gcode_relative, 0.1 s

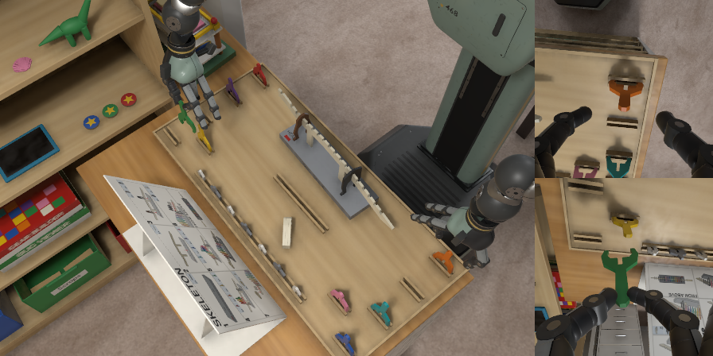R 709 -321 219, 26 8 -96, -21 98 3, 8, tips 0 -15 144, 23 91 138, 0 11 146, -23 94 137. L 440 314 123, 9 -4 -100, 0 100 -4, 66, tips 0 43 145, 23 -102 130, 0 -41 147, -23 -102 129. Base. Camera 971 438 1258, -25 -40 -88, -79 61 -5

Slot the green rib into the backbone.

T1 G91 G1 X-15.7 Y22.9 Z8.8 A0.0 B-0.2 C6.3 S0.0
T1 M100 (index) 0.0 -4.6 2.2
T1 M100 (ring) 0.0 -2.1 0.6
T2 G91 G1 X0.0 Y0.0 Z0.0 A0.0 B0.0 C0.0 S66.7
